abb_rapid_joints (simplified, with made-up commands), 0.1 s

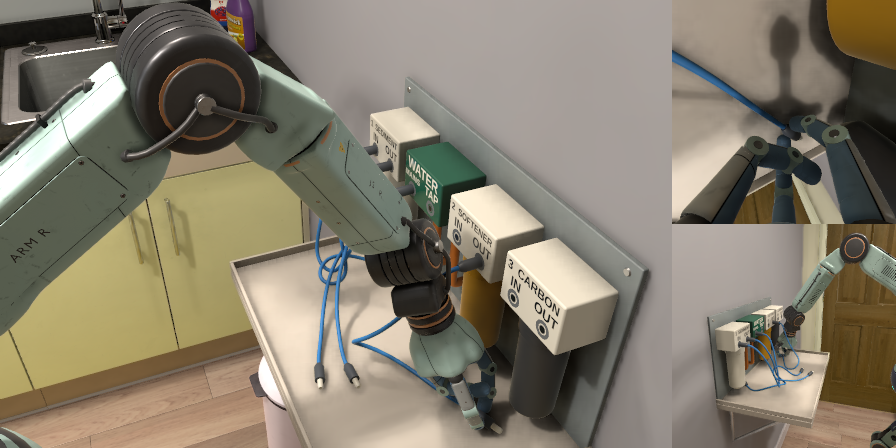R joints -10 42 97 -53 27 98, 581 23 855, 32 -28 -90, 67 -60 43, 24, tips 0 28 102, 14 8 148, -14 8 148. Torso joints 285. Camera 270 -487 1564, 20 79 -58, 97 -26 -2
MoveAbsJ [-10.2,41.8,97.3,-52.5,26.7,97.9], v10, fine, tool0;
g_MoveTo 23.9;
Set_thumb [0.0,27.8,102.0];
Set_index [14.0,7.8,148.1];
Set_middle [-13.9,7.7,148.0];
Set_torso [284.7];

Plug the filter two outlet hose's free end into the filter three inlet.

MoveAbsJ [-10.2,41.9,97.2,-52.5,26.7,97.8], v10, fine, tool0;
g_MoveTo 7.9;
Set_thumb [0.0,27.8,101.4];
Set_index [6.0,3.8,147.1];
Set_middle [-6.5,4.2,146.5];
